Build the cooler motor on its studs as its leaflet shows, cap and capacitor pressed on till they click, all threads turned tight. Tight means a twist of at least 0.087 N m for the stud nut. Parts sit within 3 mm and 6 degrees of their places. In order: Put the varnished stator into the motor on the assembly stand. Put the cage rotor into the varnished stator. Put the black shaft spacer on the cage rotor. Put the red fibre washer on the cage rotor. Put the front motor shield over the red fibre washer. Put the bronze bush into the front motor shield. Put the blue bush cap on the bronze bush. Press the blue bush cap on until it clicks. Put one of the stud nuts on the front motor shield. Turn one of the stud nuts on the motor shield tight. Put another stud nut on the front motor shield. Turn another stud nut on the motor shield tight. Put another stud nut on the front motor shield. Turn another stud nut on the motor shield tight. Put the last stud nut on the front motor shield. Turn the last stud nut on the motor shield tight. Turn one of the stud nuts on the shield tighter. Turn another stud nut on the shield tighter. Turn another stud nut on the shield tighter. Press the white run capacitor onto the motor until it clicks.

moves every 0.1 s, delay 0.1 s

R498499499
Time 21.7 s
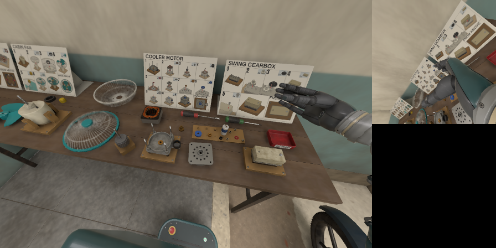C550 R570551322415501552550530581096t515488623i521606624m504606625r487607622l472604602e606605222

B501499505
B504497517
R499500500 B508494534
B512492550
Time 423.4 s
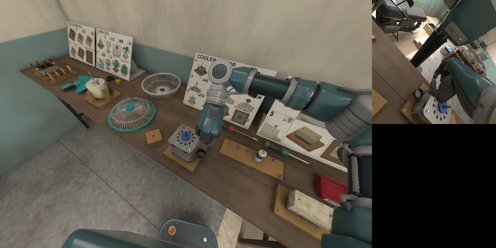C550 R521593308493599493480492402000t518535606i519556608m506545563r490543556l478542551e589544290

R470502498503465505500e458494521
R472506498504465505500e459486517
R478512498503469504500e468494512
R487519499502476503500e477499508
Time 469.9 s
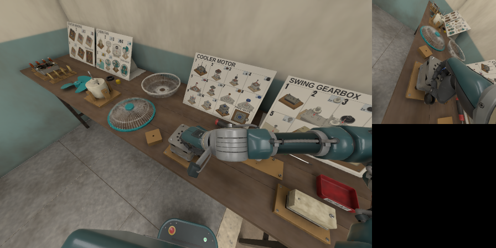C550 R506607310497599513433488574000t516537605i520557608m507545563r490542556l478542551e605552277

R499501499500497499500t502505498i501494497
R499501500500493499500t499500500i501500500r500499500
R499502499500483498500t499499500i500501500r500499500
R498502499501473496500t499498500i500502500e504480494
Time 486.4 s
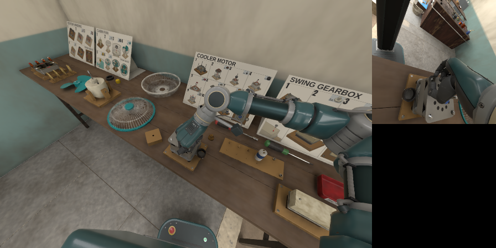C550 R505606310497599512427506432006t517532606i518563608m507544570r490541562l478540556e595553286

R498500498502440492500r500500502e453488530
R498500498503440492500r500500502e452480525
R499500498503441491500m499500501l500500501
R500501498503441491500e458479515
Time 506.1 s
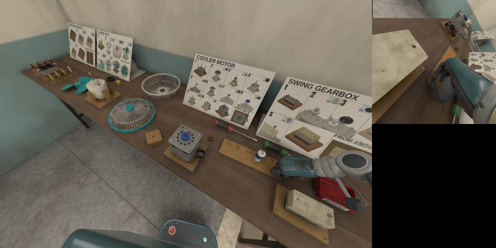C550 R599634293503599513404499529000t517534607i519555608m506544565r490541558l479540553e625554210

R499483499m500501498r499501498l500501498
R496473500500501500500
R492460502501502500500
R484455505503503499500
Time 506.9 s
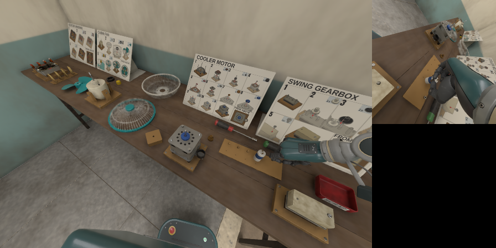C550 R586609299507598520407499536001t517534607i519555608m506545563r490542556l478542551e624551205

R453478517506504501500
R453481518505505503500
R452484518504505504500
R452487519502504505500
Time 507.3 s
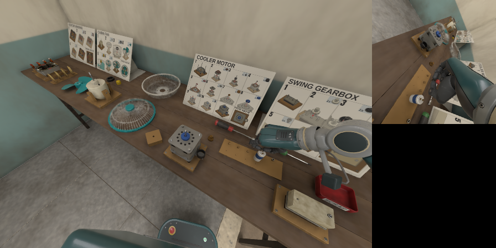C550 R567600307507596527409495542001t517534607i519555608m506545563r490542556l478542551e625553214

R451488520502504505500e499504542
R451490520500505505500e497501545
R451491519498505504500
R450493520496505502500t501504498i501496498r500501500
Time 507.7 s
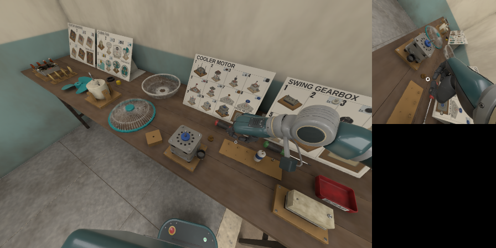C550 R546596316502596528413488548000t518537605i519552606m506544563r490542556l478542551e625555233

R450494521494505499500t500502499
R450497521492506498500t500499502i500500502m500499511r500498510l501497509
R450502520491506497500t499502502e466495563
R460510516492506497500t499503501
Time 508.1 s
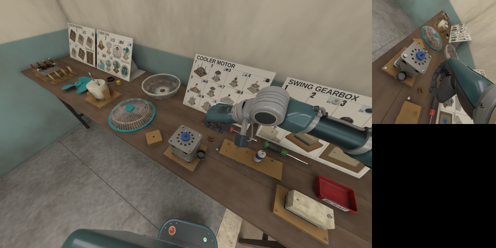C550 R526595325505598517417494555000t518538606i520551607m507543569r490541561l479539555e616556260

R477519508496504498500t500505500
R492520501499502500500t501501499i500498499
Rt501502499i500496498m500500498r500500498l500501498
R499502499m500500497r500500497l501500497
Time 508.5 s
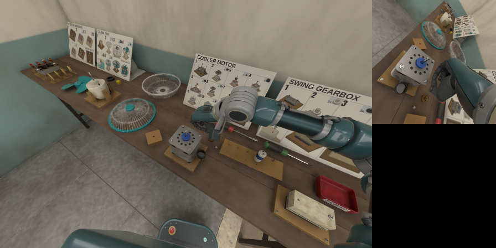C550 R518601328508599511420500560000t517540607i519552608m507543574r490540566l479539560e607557274

Rm500500497l501500497
Rm500500497r500500497l500500498
Rm500500497r500501498
Rr500501498l500501499
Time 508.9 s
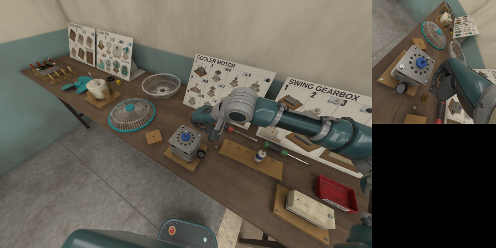C550 R518601328508599511420499560000t518540607i519551608m507544570r490540562l479539556e607558274

Ri500498498l500501499
Rt500502498
hold
hold
Ri500499499
Rt500501499
hold
R500500499
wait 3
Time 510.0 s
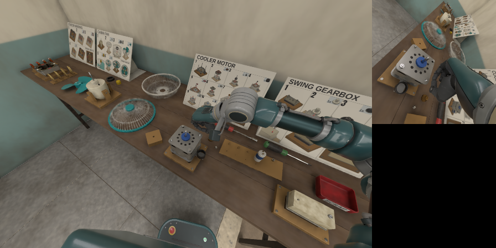C550 R518601328508599511420499560000t517539606i519551607m507544568r490541561l478540555e608558273

R507497500499493499500
R517495501499485498500t501498500i500503500m500500501r500500501l501500501
R526497502498476497500t500492502i499511501m500499503r500499503l501499503
R529503502497470495500t500489501i498514501m499500505r500498504l501499504
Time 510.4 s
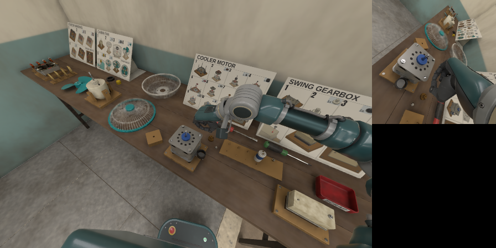C550 R522600329508599511414501551000t517539606i519552607m507544569r490541561l478540555e610557271

R528513503496467493500i498512501m499500505r500499503
R525521503496465492500i499506500m500500502r500500502l500500502
R524525502495465491500m500500501
R523526501494467491500
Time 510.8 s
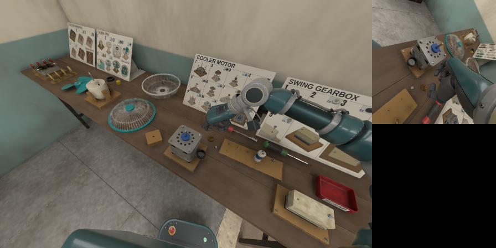C550 R534605330512599510401511506011t517528607i517566608m506543574r490540565l479539559e610559270

R519529501495472493500e488507514
R514533501496479495500i500499500e489507512
R508534500498488497500e492512507
R502531500e495515502
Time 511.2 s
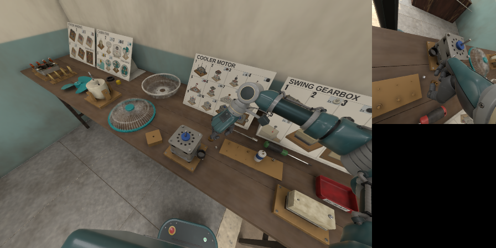C550 R543618330518598508408520466012t517528607i517567608m506543574r490540566l479539560e605562275

R499523499e497511501
R499514499500500499500
R499507499
hold
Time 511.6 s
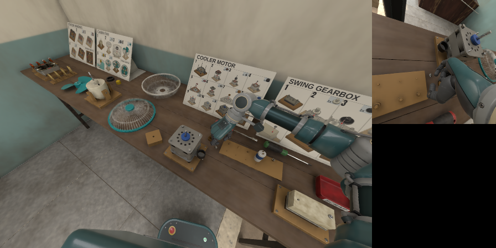C550 R544628330519598508410521462012t517528607i517566608m506543574r490540566l479539560e604566276

hold
hold
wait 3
R498507500
R498514501
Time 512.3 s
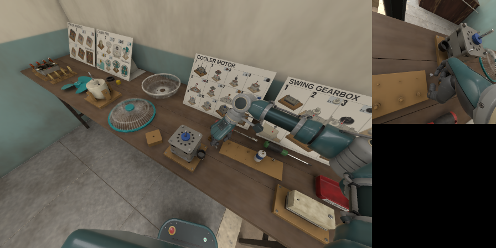C550 R544629330519598508410521462012t517528607i517566608m506543574r490540566l479539560e604566276

R498514501
R499510500
R499505499
hold
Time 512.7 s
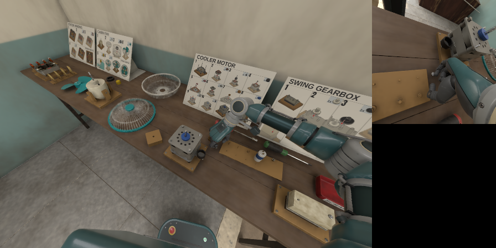C550 R544634331519598508410521462012t517528607i517566608m506543574r490540566l479539560e603569277

hold
R499501499
R499502499
R499502499
hold
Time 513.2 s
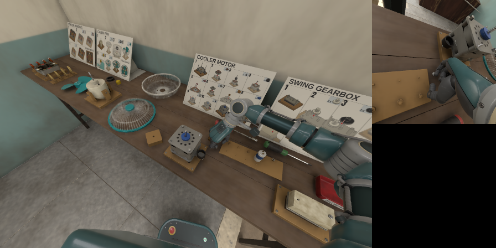C550 R544635331519598508410521462011t517528607i517566608m506543574r490540566l479539560e603570277

hold
hold
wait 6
R497500499
R496501498
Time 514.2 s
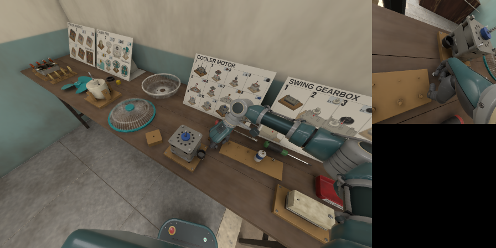C550 R544635331519598508410521462011t517528607i518565608m506543574r490540566l479539560e603570277

R495501497i500501500
R494501497
R494501497i499502501
R495500497
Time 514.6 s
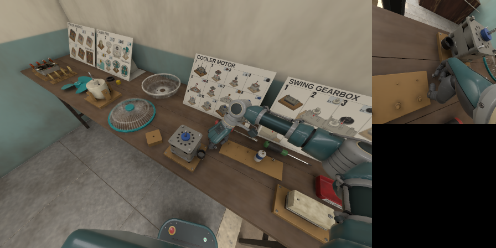C550 R542635330519598508410521462011t517528607i518565607m506543574r490540566l479539560e602570277

R496498498
R498495499
R499488499
R499483499i500499500
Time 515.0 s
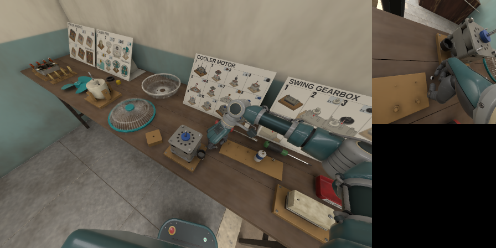C550 R541635329519598508410521462012t517528607i517566608m506543574r490540566l479539560e602570277

R499484499
R499488500
hold
hold
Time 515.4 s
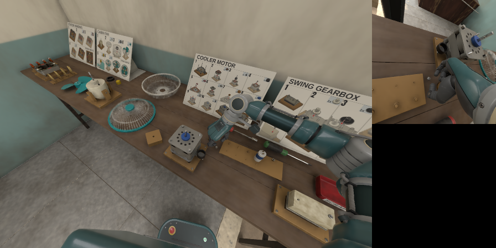C550 R541628330519598508410521462012t517528607i517566608m506543574r490540566l479539560e603567277

R499499499
R499499499
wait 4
R503505501500501500500
R507511503
R509513503500501500500e501502498
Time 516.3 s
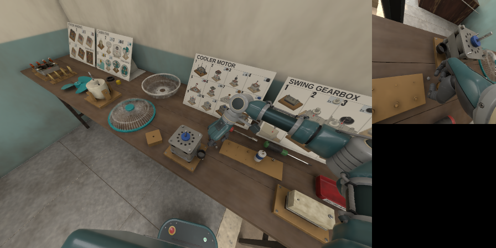C550 R541629330519598508410521462012t517528607i517566608m506543574r490540566l479539560e603568277

R507511502
R504508501
R500508499
R499505499
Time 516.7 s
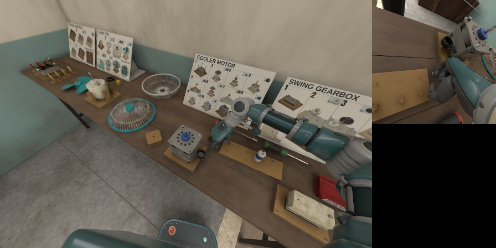C550 R545634331519598508409521463012t517528607i517566608m506543574r490540566l479539560e603569276

R499503499
R499503499
hold
hold
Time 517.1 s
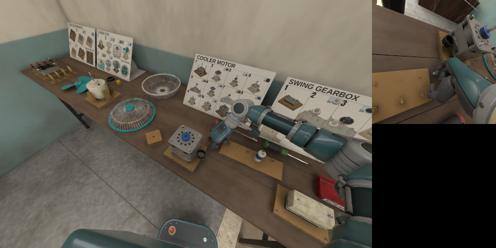C550 R544635331519598508409520463011t517528607i518565607m506543574r490540566l479539560e603570276

hold
Ri500502501
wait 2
R498501499i499502502
R497501498
R495501497
R495501497i499503502
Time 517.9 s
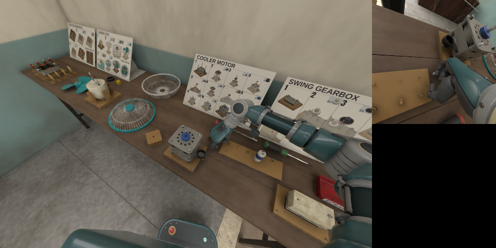C550 R544635331519598508409520463011t517528607i518564607m506543574r490540566l479539560e603570276

Ri499503502
hold
Ri499503502
hold
hold
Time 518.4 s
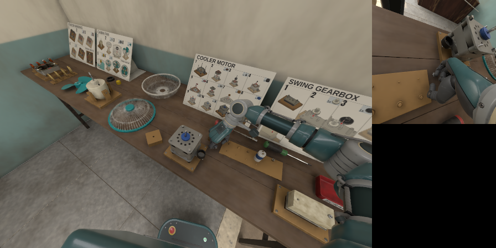C550 R543635331519598508409520463011t517528607i518565607m506543574r490540566l479539560e603570276

hold
Ri499504502
hold
hold
